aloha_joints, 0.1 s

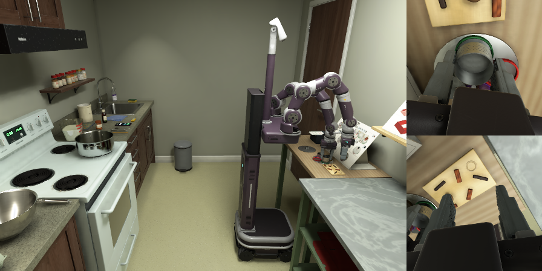R joints 14 15 38 104 0 23 9, 382 -267 133, 1 0 -100, -39 -92 0, 54. L joints -44 45 26 83 0 26 -59, 361 -105 42, 0 1 -100, -97 24 1, 47. Torso joints 795. Base. Camera -459 -1726 808, -2 94 -35, 100 2 0
[-0.776, 0.791, 0.461, 1.452, -0.008, 0.446, -1.031, 0.50, 0.237, 0.258, 0.655, 1.817, 0.003, 0.404, 0.159, 0.58, 0.795, 0.000, 0.000, 0.000]

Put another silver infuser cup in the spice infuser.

[-0.777, 0.819, 0.471, 1.438, -0.009, 0.417, -1.030, 0.44, 0.236, 0.257, 0.655, 1.818, 0.004, 0.403, 0.159, 0.58, 0.795, 0.000, 0.000, 0.000]
